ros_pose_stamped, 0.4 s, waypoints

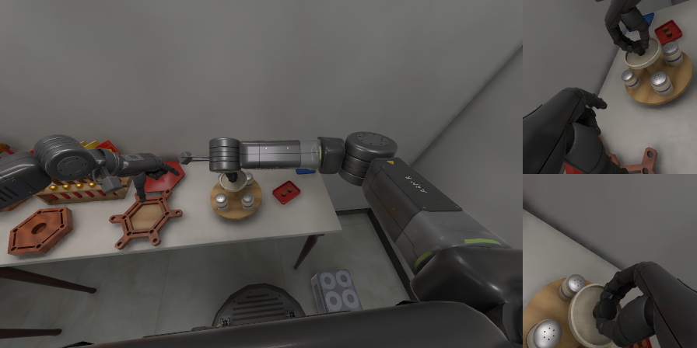R 474 50 167, 0 1 -100, 99 -10 0, 22, tips 15 28 124, 25 65 125, 6 65 124, -10 43 56, -22 42 51. L 425 259 203, 0 0 -100, -74 67 0, 72, tips 15 12 123, 16 -106 124, 7 -44 74, -10 -40 66, -22 -39 60. Base. Head -6 50. Camera 72 -5 654, 63 -7 -77, -10 -99 0
right_pose: {position: {x: 0.4737, y: 0.0500, z: 0.1668}, orientation: {x: -0.742, y: -0.671, z: -0.003, w: 0.002}}
right_gripper: {position: 0.0220}
right_thumb: {thumb_x: 0.0146, thumb_y: 0.0280, thumb_z: 0.1242}
right_index: {index_x: 0.0247, index_y: 0.0646, index_z: 0.1250}
right_middle: {middle_x: 0.0057, middle_y: 0.0655, middle_z: 0.1245}
right_ring: {ring_x: -0.0101, ring_y: 0.0432, ring_z: 0.0557}
right_little: {little_x: -0.0221, little_y: 0.0422, little_z: 0.0506}
left_pose: {position: {x: 0.4248, y: 0.2585, z: 0.2029}, orientation: {x: -0.406, y: 0.914, z: -0.001, w: 0.001}}
left_gripper: {position: 0.0722}
left_thumb: {thumb_x: 0.0149, thumb_y: 0.0125, thumb_z: 0.1229}
left_index: {index_x: 0.0155, index_y: -0.1056, index_z: 0.1236}
left_middle: {middle_x: 0.0065, middle_y: -0.0439, middle_z: 0.0744}
left_ring: {ring_x: -0.0101, ring_y: -0.0400, ring_z: 0.0661}
left_little: {little_x: -0.0216, little_y: -0.0386, little_z: 0.0598}
base: {forward: 0.0000, left: 0.0000, turn_left: 0.000}
head: {pan: -0.100, tilt: 0.876}

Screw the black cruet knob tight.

right_pose: {position: {x: 0.4745, y: 0.0493, z: 0.1667}, orientation: {x: -0.801, y: -0.598, z: 0.000, w: -0.001}}
right_gripper: {position: 0.0072}
right_thumb: {thumb_x: 0.0214, thumb_y: 0.0620, thumb_z: 0.1102}
right_index: {index_x: 0.0213, index_y: 0.0488, index_z: 0.1197}
right_middle: {middle_x: 0.0057, middle_y: 0.0518, middle_z: 0.1186}
right_ring: {ring_x: -0.0102, ring_y: 0.0431, ring_z: 0.0562}
right_little: {little_x: -0.0215, little_y: 0.0417, little_z: 0.0510}
left_pose: {position: {x: 0.4250, y: 0.2586, z: 0.2029}, orientation: {x: -0.406, y: 0.914, z: -0.001, w: 0.001}}
left_gripper: {position: 0.0718}
left_thumb: {thumb_x: 0.0156, thumb_y: 0.0123, thumb_z: 0.1236}
left_index: {index_x: 0.0156, index_y: -0.1057, index_z: 0.1236}
left_middle: {middle_x: 0.0065, middle_y: -0.0439, middle_z: 0.0745}
left_ring: {ring_x: -0.0102, ring_y: -0.0401, ring_z: 0.0655}
left_little: {little_x: -0.0213, little_y: -0.0386, little_z: 0.0598}
head: {pan: -0.099, tilt: 0.874}
